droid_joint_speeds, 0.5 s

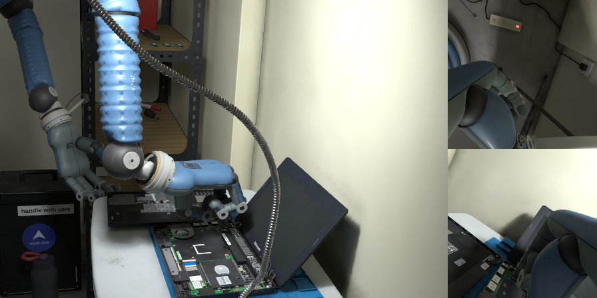R joints 95 -9 -14 95 -12 65 17, 754 -246 721, 41 9 -91, 88 19 42, 0, tips 37 71 129, 32 77 199, 11 70 120, -18 65 107. L joints 49 53 73 113 -6 29 68, 527 137 684, 68 -72 -17, 12 -12 98, 46, tips 26 -39 198, 37 -111 200, 7 -110 199, -22 -112 194. Torso joints 319. Camera 430 -1390 1310, 25 91 -33, 97 -24 7

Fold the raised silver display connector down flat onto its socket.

[-0.02, 0.00, 0.00, -0.02, 0.00, 0.00, 0.00, 1.00, 0.000, 0.000, 0.000, 0.001, 0.000, 0.001, 0.000, 0.000, 0.000, 0.000, 0.000, 0.000, 0.03, 0.01, -0.01, 0.02, 0.03, 0.01, -0.01, 0.70, 0.000, 0.000, 0.000, 0.000, 0.000, 0.000, 0.000, 0.000, 0.000, 0.000, 0.000, 0.000, -0.012]
